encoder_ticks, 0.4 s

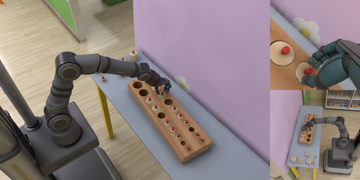R joints 9 17 -7 102 12 25 -18, 550 -110 85, 0 -3 -100, 99 -13 1, 25, tips 13 20 105, 20 58 105, 5 58 106. Torso joints 369. Base. Camera 38 -693 939, 35 58 -74, 83 -55 -4
2148,2238,1966,3206,2190,2330,1847,25,13,20,105,20,58,105,5,58,106,369,0,0,2048

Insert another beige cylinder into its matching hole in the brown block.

2075,2163,1990,3271,2153,2339,1898,32,13,17,105,20,61,105,5,62,105,369,0,0,2048
